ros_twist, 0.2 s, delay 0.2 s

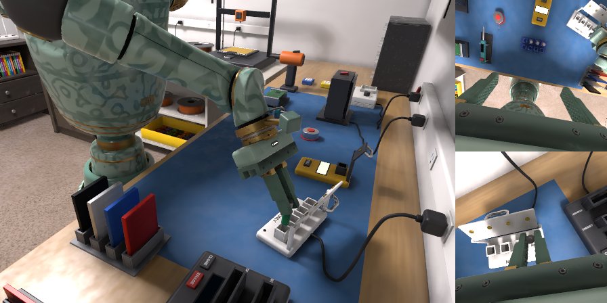R 659 -244 91, 56 -16 -81, -26 -97 1, 13. L 474 35 413, 0 0 -100, 0 -100 0, 110. Camera 736 -656 415, -38 79 -49, 89 45 4

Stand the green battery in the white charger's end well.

right_twist: {linear: {x: 0.002, y: -0.002, z: -0.041}, angular: {x: 0.00, y: 0.00, z: 0.00}}
right_gripper: {position: 0.000}
left_twist: {linear: {x: 0.000, y: 0.000, z: 0.000}, angular: {x: 0.00, y: 0.00, z: 0.00}}
left_gripper: {position: 0.110}
